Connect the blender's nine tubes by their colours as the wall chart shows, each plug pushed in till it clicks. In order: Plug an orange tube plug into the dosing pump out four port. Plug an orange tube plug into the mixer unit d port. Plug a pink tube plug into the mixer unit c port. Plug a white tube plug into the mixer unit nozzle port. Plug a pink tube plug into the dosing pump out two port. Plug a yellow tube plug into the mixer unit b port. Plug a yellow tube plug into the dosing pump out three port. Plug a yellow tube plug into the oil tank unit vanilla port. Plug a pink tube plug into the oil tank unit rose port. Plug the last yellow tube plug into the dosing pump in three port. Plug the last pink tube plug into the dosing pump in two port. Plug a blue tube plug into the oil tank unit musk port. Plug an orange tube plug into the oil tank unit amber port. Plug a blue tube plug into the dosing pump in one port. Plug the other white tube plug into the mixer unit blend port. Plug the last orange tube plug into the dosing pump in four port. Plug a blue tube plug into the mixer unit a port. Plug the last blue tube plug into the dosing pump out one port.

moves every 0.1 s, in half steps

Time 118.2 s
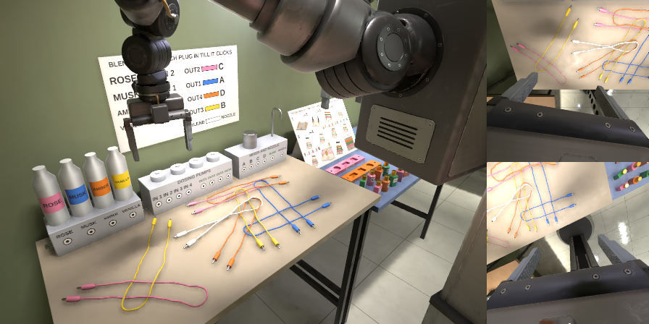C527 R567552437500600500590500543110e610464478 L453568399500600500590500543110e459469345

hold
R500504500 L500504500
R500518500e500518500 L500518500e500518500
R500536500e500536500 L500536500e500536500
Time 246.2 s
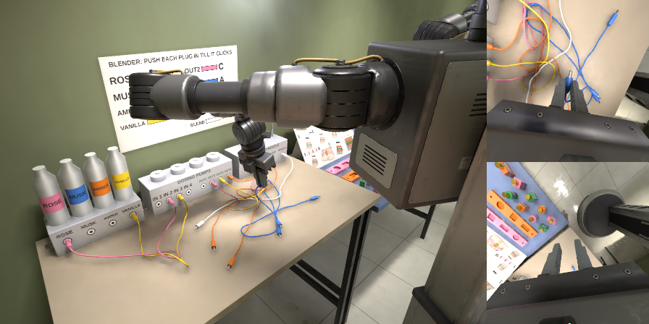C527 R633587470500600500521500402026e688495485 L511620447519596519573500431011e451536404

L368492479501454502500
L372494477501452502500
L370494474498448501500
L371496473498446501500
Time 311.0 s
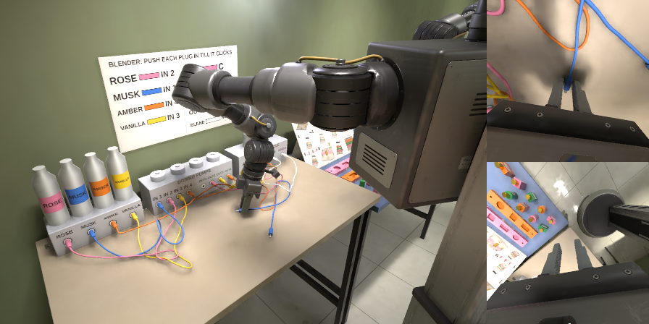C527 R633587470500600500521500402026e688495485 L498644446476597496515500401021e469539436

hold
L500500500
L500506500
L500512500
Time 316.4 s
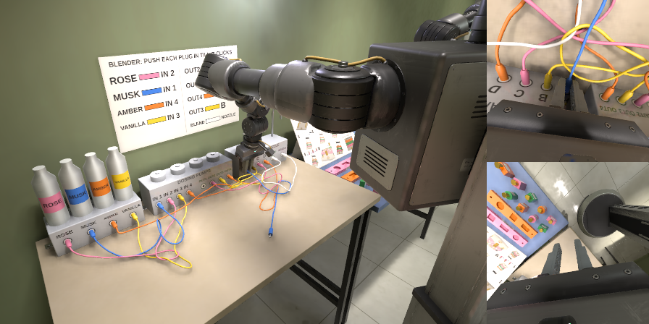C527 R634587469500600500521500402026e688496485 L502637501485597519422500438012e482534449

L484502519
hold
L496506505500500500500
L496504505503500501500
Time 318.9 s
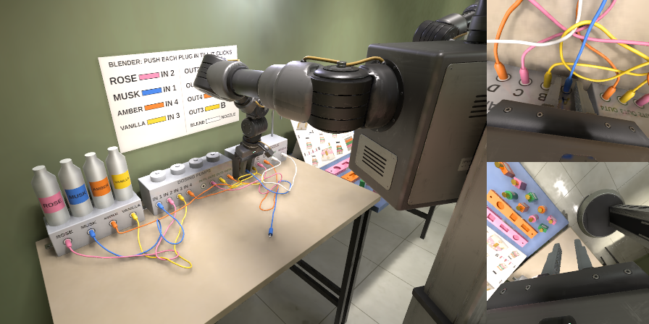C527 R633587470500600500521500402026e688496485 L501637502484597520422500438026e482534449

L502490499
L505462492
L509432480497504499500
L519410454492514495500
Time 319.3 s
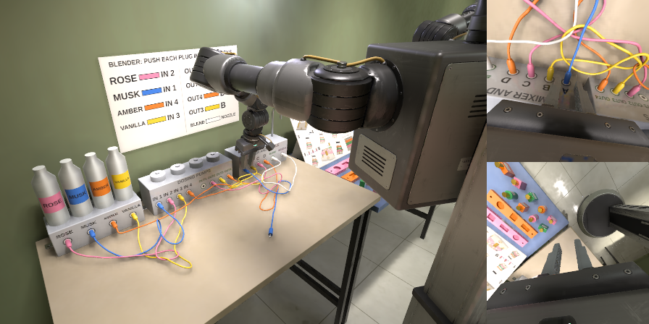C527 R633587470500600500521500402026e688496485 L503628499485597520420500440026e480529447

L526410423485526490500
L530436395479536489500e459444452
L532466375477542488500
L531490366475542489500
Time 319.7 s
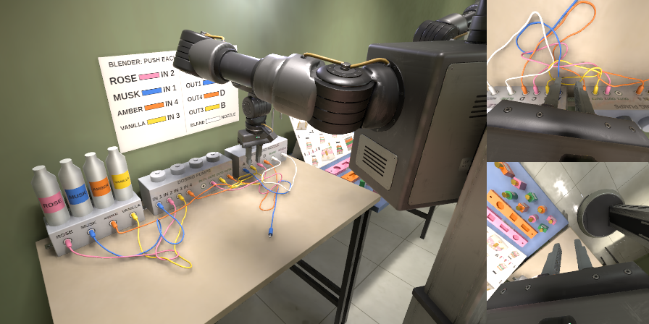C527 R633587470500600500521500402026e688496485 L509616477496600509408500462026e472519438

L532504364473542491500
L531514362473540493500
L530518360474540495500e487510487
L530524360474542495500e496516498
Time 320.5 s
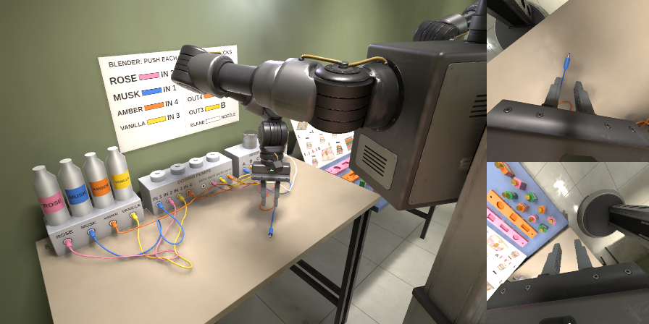C527 R633587470500600500521500402026e688495485 L519628426496597476401500516026e470527437

L504544465493508500500
L502526487
hold
hold
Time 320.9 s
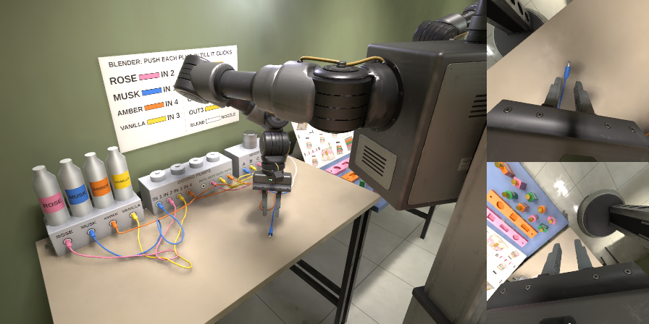C527 R633587470500600500521500402026e688495485 L519632423496597474402500517026e471534438

L500498500
hold
hold
L499524491
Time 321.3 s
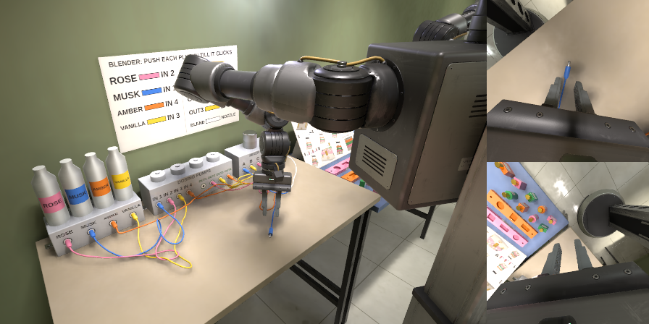C527 R633587470500600500521500402026e688496485 L519632423496597474402500517026e471533438

L500548484
L500556481
L498548485e496554486
L500536488e492546484
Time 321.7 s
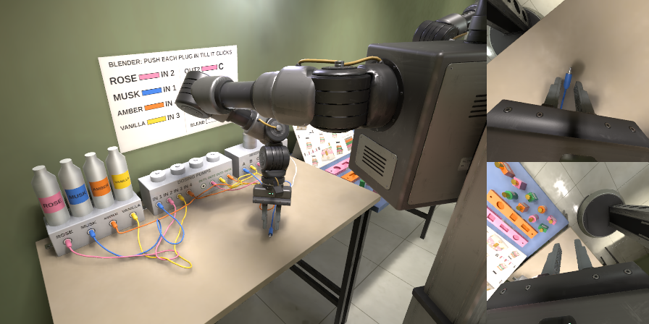C527 R633587470500600500521500402026e688496485 L519643419496596474402500517026e471543437

L499524491e498530489
hold
L500504500
hold
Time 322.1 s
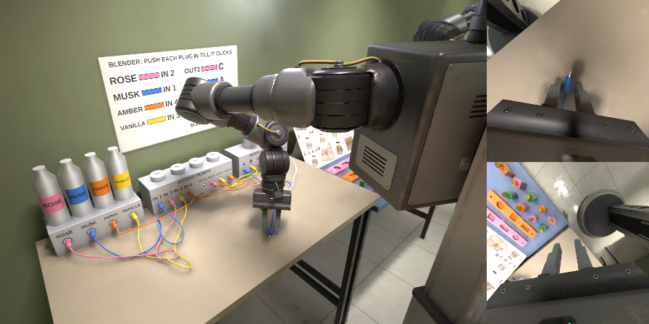C527 R633587470500600500521500402026e688496485 L519645419496597474401500517026e470547436

L500500500500500500474
hold
hold
hold
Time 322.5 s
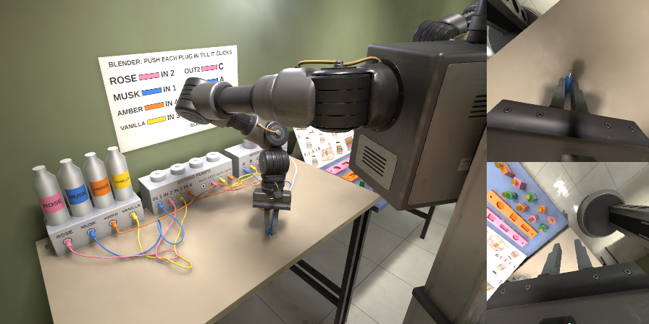C527 R633587470500600500521500402026e688496485 L519645419496597474402500517012e470547436

hold
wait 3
L491470508500498500500
L479442520500490500500
L462432534500454500500
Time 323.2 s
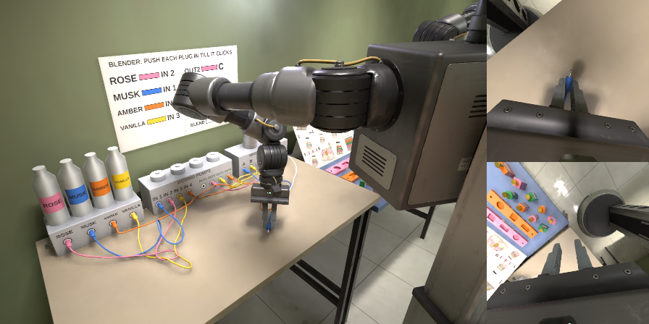C527 R633587470500600500521500402026e688496485 L517640421496597474401500515012e468542434

L450438542500416500500
L445448545500394500500e434450395
L446458542500388500500e446464395
L451468539499388498500e455480399
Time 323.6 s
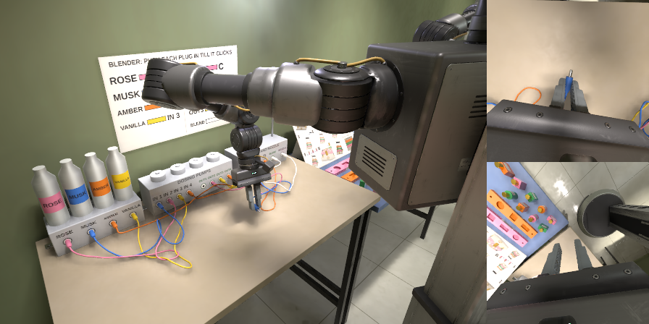C527 R633587470500600500521500402026e688496485 L506629430513597478414500449012e455531414

L450472537500384500500e461492397
L454478535500384500500e471498405
L454482532500384500500
L454486532500384500500
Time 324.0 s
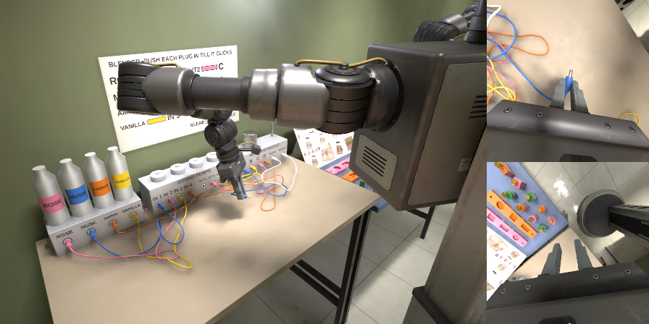C527 R633587470500600500521500402026e688496485 L497624437526596495481500402012e449531394

L456488531500384500500
L457488533500382500500
L460490534500382500500
L459492537501382502500e498500480
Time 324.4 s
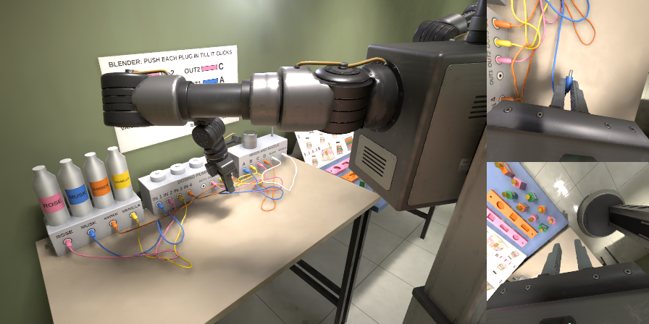C527 R633587470500600500521500402026e688496485 L487621444521596516561500421012e447532382

L460496538501382502500e498496501
L459498544502382499500e502496522
L458504546502384499500e505494546
L455512553500386500500
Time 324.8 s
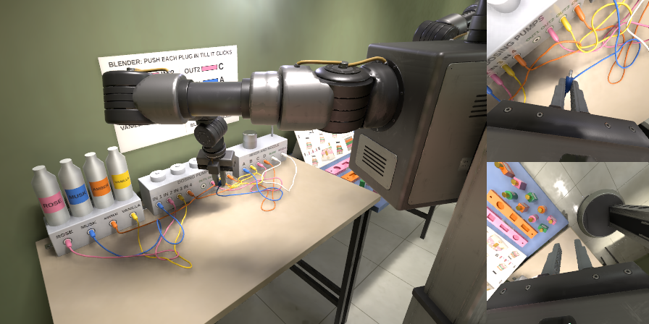C527 R633587470500600500521500402026e688496485 L479621453502596527600500492012e447532386

L453522557500386500500
L456544555500404500500
L460562550500428500500
L471564536500460500500
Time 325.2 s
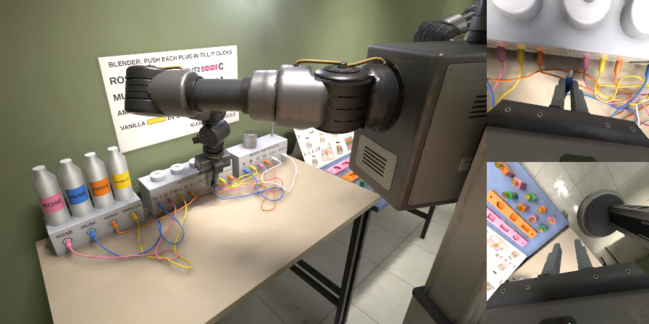C527 R633587470500600500521500402026e688496485 L470630464485596522582500558012e451534403

L483552522501486502500
L492530510
L498510501
Le500496500
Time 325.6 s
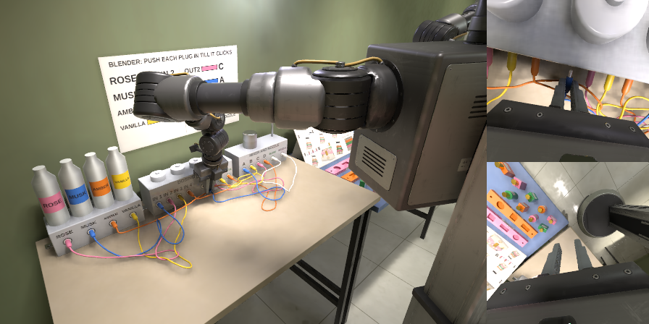C527 R633587470500600500521500402026e688496485 L467637467483596521578500563012e453537407

hold
hold
hold
L498502504
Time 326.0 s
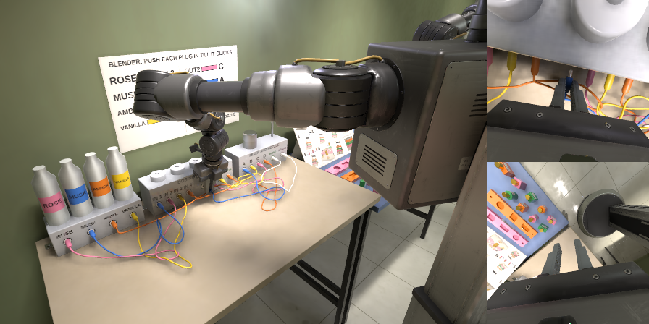C527 R633587470500600500521500402026e688495485 L467637467483596521578500562012e453537408

L494504506
L490504511
L488502514
L487500517
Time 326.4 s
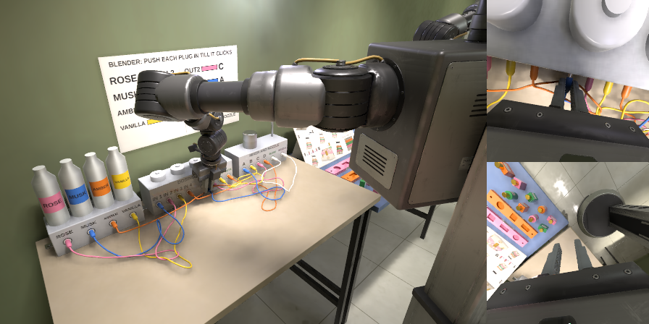C527 R633587470500600500521500402026e688495485 L466637469483596521578500562012e453537408

L484500519
L483502522
L483502522
hold
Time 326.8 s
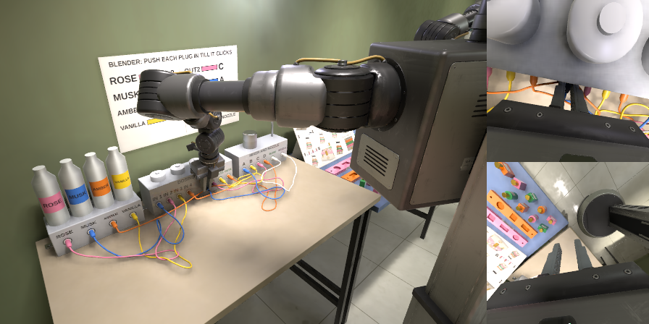C527 R634587469500600500521500402026e688495485 L464637471484597520578500562012e454537410

L488502514
hold
hold
L495502508504498502514
L500502500
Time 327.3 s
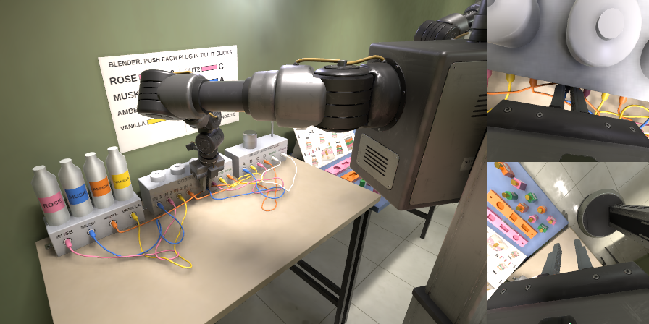C527 R634587469500600500521500402026e688495485 L464637471484597520578500562012e454537410

L502502499
L503496498
L509466495
L513436487500504500500e490466480
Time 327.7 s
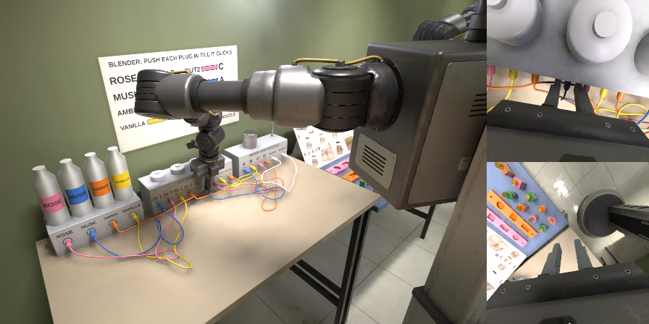C527 R633587470500600500521500402026e688495485 L465633470483596521578500563026e453536409

L525408471500512500500e487452463
L538398454500520500534
L556408434500528500500
L568426419500534500500
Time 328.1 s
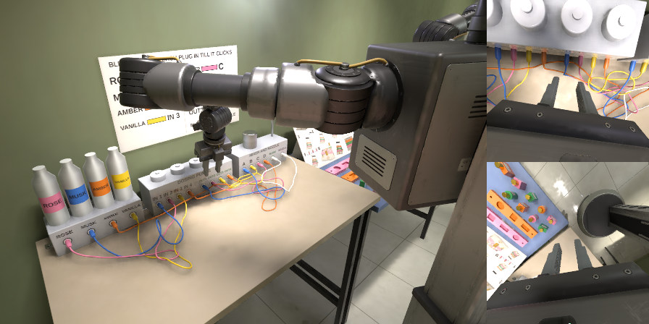C527 R633587470500600500521500402026e688496485 L474614460487596524587500549041e450528398

L573444412497538499500
L570458415497538499500
L557472433497530499500
L539482453500522500500
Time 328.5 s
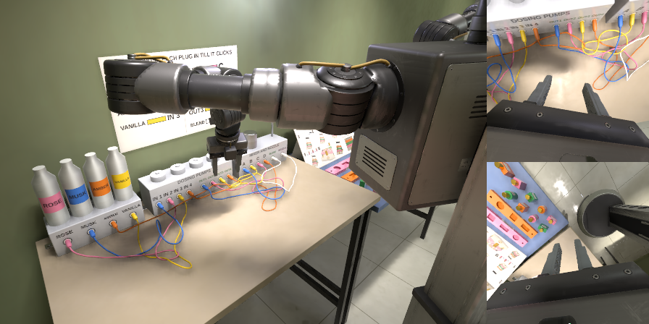C527 R633587470500600500521500402026e688496485 L487606444493596527596500527060e448526388

L520490476500512500500
L508496490
hold
hold
